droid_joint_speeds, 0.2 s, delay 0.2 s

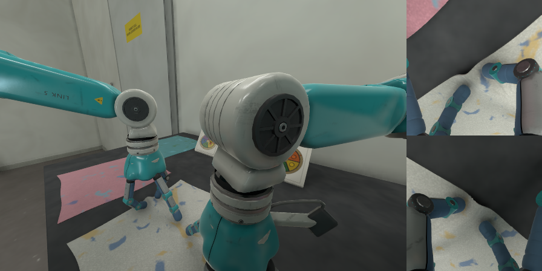R joints 71 28 -79 121 70 -90 -22, 287 -51 11, 0 0 -100, -62 79 0, 26, tips 0 -22 120, 91 0 113, 0 17 118, -90 0 114. L joints 82 36 -87 96 -95 74 38, 444 100 10, 0 0 -100, 79 -61 0, 23, tips 0 21 119, 91 0 112, 0 -16 117, -90 0 114. Torso joints 402. Base. Camera 171 -6 242, 96 -6 -27, -7 -100 0

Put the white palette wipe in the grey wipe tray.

[0.01, 0.02, 0.01, 0.01, 0.01, 0.00, -0.01, 0.60, 0.000, -0.006, 0.003, 0.000, 0.000, -0.003, 0.000, 0.006, 0.000, 0.006, 0.000, 0.010, 0.00, 0.00, 0.00, 0.00, 0.00, 0.00, 0.00, 0.57, 0.000, 0.015, 0.002, 0.000, 0.000, 0.000, 0.000, -0.008, 0.004, 0.000, 0.000, 0.000, 0.000, 0.000, 0.000, 0.00]
